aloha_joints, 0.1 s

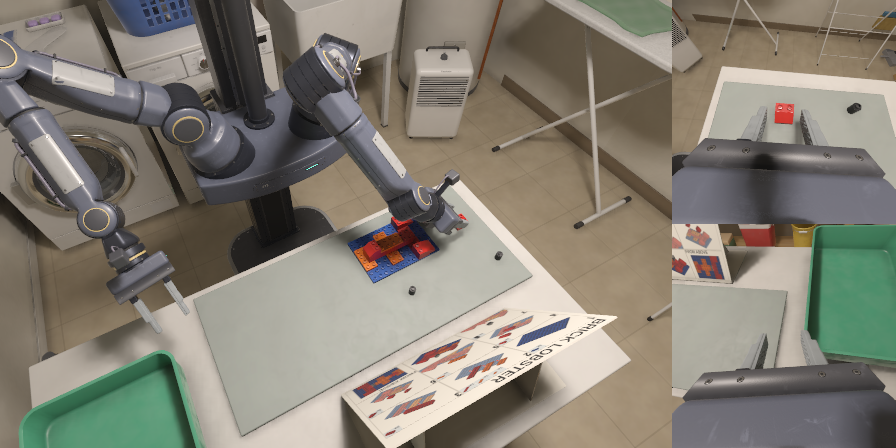R joints 92 32 63 122 35 -1 82, 460 -389 997, 76 14 -64, 18 -98 0, 47. L joints -42 75 -56 94 162 -41 114, 497 299 908, 2 73 -68, 100 -3 -1, 48. Torso joints 579. Base. Camera 909 -254 1748, -52 27 -81, 49 87 -2
[-0.726, 1.317, -0.986, 1.646, 2.835, -0.710, 1.997, 0.43, 1.606, 0.550, 1.104, 2.130, 0.606, -0.018, 1.429, 0.43, 0.579, 0.000, 0.000, 0.000]

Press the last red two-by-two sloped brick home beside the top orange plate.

[-0.693, 1.308, -0.965, 1.645, 2.787, -0.696, 2.027, 0.43, 1.606, 0.547, 1.105, 2.130, 0.607, -0.016, 1.430, 0.43, 0.578, 0.000, 0.000, 0.000]
